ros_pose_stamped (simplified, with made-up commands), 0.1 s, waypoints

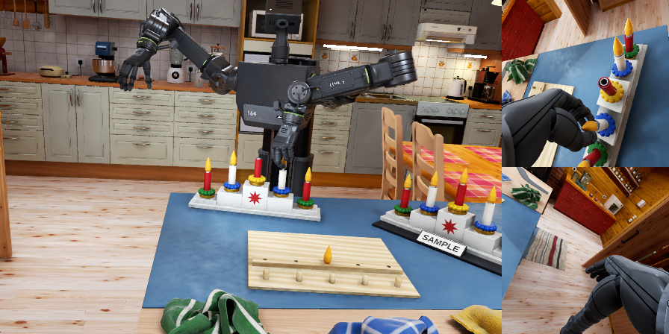R 494 -281 337, 0 0 -100, 100 0 0, 81, tips 13 -10 103, 18 89 104, 3 90 105, -11 90 102, -24 88 86. L 417 182 160, -37 8 -93, -90 21 38, 13, tips 12 -26 104, 21 -51 106, 5 -51 105, -8 -34 50, -18 -33 45. Base. Camera 1595 601 480, -88 -39 -26, -42 90 7
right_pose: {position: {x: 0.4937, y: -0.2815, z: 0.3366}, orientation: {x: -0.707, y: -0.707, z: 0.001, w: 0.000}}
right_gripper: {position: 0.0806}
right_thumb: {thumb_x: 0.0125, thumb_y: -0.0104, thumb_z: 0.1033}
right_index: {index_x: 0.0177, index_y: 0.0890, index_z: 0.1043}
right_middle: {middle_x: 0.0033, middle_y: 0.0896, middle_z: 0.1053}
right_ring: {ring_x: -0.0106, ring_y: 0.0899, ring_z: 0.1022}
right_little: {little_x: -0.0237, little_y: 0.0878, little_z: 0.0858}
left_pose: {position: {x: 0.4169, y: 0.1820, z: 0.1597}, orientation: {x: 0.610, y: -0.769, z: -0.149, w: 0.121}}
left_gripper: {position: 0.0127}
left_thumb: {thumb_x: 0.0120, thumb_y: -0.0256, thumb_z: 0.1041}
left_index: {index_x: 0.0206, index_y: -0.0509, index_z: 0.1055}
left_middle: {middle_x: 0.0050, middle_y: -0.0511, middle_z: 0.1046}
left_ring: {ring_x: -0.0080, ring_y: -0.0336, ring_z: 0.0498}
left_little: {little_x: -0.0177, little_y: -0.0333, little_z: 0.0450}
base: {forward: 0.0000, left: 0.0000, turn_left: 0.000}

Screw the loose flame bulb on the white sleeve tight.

right_pose: {position: {x: 0.4934, y: -0.2828, z: 0.3363}, orientation: {x: -0.707, y: -0.707, z: 0.000, w: 0.000}}
left_pose: {position: {x: 0.4174, y: 0.1793, z: 0.1599}, orientation: {x: 0.237, y: -0.952, z: -0.185, w: 0.048}}
left_gripper: {position: 0.0000}
left_thumb: {thumb_x: 0.0142, thumb_y: -0.0387, thumb_z: 0.0999}
left_index: {index_x: 0.0192, index_y: -0.0432, index_z: 0.1031}
left_middle: {middle_x: 0.0050, middle_y: -0.0458, middle_z: 0.1023}
left_ring: {ring_x: -0.0080, ring_y: -0.0341, ring_z: 0.0482}
left_little: {little_x: -0.0177, little_y: -0.0343, little_z: 0.0437}
base: {forward: -0.0001, left: 0.0001, turn_left: 0.000}
